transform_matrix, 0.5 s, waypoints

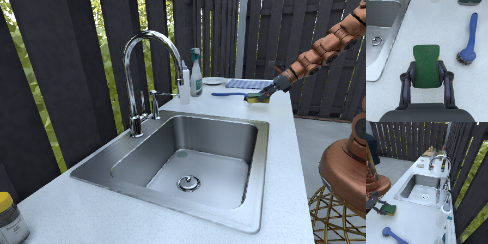R 413 -264 971, 75 13 -65, 17 -99 -1, 48. Camera 375 699 1261, 38 -83 -41, -92 -39 -5
matrix: 0.639 0.169 0.751 0.413 0.103 -0.986 0.133 -0.264 0.762 -0.008 -0.647 0.971; gripper: 0.048

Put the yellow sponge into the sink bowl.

matrix: 0.679 0.059 0.731 0.497 0.034 -0.998 0.049 -0.198 0.733 -0.008 -0.680 1.005; gripper: 0.046
